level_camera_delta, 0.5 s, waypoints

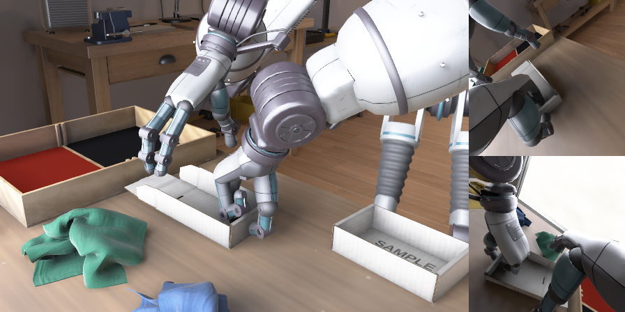R -61 295 729, -2 100 0, -68 -1 -73, 119, tips 22 -25 145, 30 142 147, 6 142 148. L 24 397 644, 8 99 -10, 65 -12 -75, 0, tips 25 -44 133, 27 -70 134, 8 -56 76. Camera 401, 0 38 93, 100 0 0

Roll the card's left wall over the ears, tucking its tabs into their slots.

R499501499500500500500t500500500i500500500m500500500 L500501501489500489500t501485493i502510495m500501503
